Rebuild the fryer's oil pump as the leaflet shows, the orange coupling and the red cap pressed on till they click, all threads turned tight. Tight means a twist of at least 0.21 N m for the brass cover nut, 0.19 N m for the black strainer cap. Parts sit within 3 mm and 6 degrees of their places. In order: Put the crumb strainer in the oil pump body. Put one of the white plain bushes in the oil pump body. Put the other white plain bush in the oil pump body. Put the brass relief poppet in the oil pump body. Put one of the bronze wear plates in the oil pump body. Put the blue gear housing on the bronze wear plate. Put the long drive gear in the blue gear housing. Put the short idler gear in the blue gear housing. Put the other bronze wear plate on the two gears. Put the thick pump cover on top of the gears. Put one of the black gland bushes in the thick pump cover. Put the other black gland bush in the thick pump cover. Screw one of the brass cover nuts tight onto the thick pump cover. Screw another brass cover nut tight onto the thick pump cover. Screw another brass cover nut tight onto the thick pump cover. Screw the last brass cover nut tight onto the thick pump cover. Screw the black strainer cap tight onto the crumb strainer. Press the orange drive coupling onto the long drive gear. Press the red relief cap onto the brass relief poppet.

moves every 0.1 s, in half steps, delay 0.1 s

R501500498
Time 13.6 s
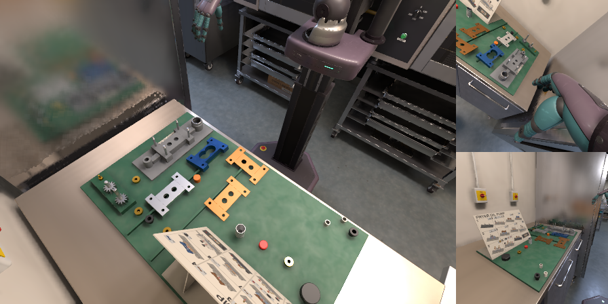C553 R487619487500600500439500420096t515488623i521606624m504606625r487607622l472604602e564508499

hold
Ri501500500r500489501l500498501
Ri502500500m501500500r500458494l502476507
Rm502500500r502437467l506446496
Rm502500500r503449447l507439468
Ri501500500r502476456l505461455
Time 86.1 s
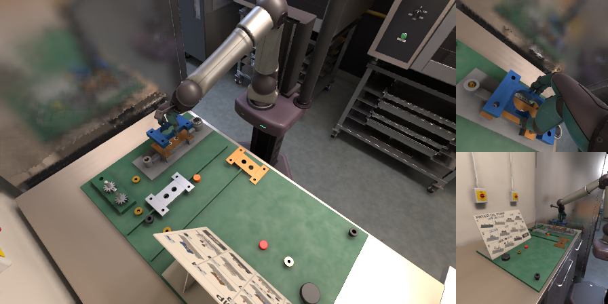C553 R449672408498600495424502565051t515514625i523580625m506580625r490542556l478542551e534581446

R500532503
R502532501
R502532501
R502532504
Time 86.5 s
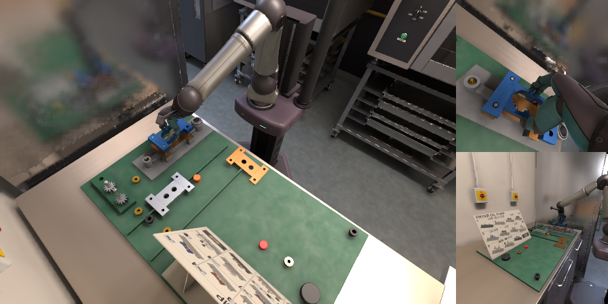C553 R449677408498600495424502565051t515514625i523580625m506580625r490542556l478542551e533582443

R502534501
R502530501
R502524501
R500516503
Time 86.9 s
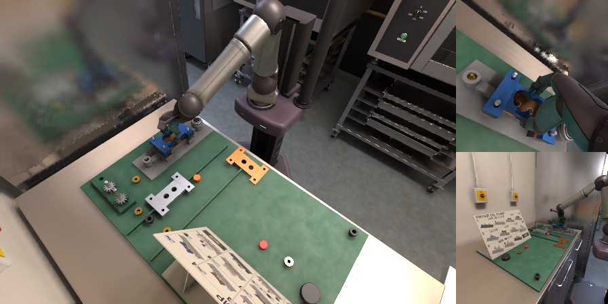C553 R449683408498600495424502565051t515514625i523580625m506580625r490542556l478542551e532583440

hold
hold
R502498501
hold
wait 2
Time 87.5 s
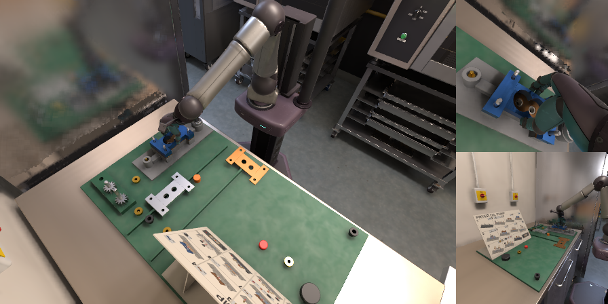C553 R449684408498600495424502565052t515513625i524580625m506580625r490543556l478542551e532583440

R502498501t503536491i499481497m500482496r500501500
R502496501t501513499i499494500m500494499
Rt500499500i500501500m500501500r500499500
R500492503t500497500i500503500m500503500r500499500
R500482503t500495500i500505500m500504500
R500470503t500488499i500511500m500511500r500499504l500498503
R500462503t500492500i500508500m500508500l501497505
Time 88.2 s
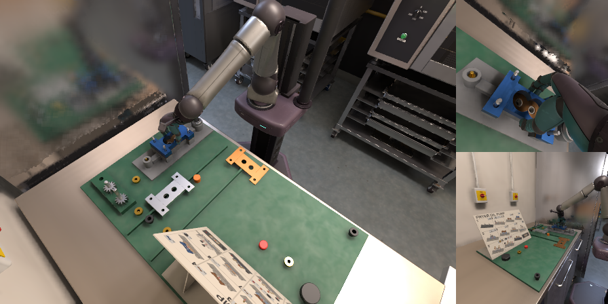C553 R449682408498600495424502565061t515509625i524585626m506584626r490542556l478542551e532583441

R500460503t500497500i500501500m500502500r500499508l500499503
R500470503t500502500l501499505
Rt500503500m500497500
Rr500500502l501499504
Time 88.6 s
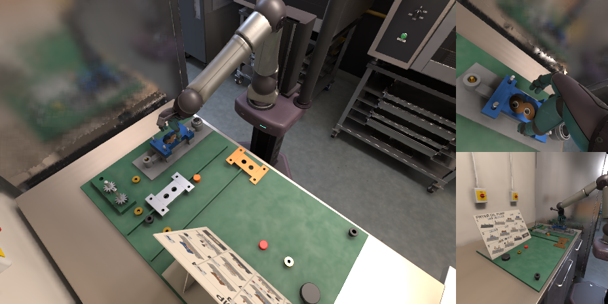C553 R449677408498600495424502565070t515504625i524589626m506589626r490540564l478540557e533582443

hold
Rr500500501
Rt500501500
R497490498t500511500i500490500m500488500
R494474488t500511500
